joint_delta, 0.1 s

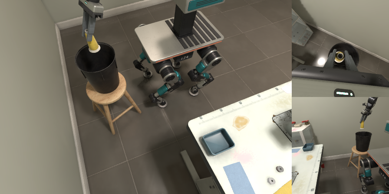R joints -15 35 -6 114 68 8 106, 587 116 893, 46 15 -88, 31 -95 0, 34. Torso joints 207. Camera 539 835 1435, -15 -47 -87, -93 36 -3

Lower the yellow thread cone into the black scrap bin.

R555542528463518489468497
